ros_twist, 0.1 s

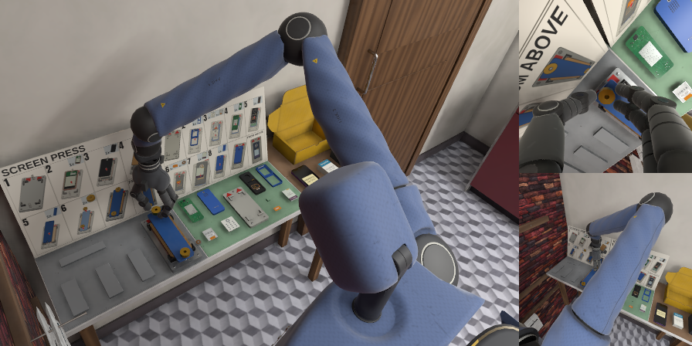R 771 -27 67, 0 0 -100, -82 -57 0, 29, tips 0 -27 177, 15 25 178, -15 25 178. Base. Camera -37 348 1057, 51 -52 -69, -64 -76 9

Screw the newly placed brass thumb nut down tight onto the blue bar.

twist: {linear: {x: -0.004, y: 0.004, z: -0.003}, angular: {x: 0.00, y: 0.01, z: 1.91}}
gripper: {position: 0.029}
thumb: {thumb_x: 0.000, thumb_y: 0.000, thumb_z: 0.000}
index: {index_x: 0.000, index_y: 0.000, index_z: 0.000}
middle: {middle_x: 0.000, middle_y: 0.000, middle_z: 0.000}
cmd_vel: {linear: {x: 0.000, y: 0.000}, angular: {z: 0.00}}
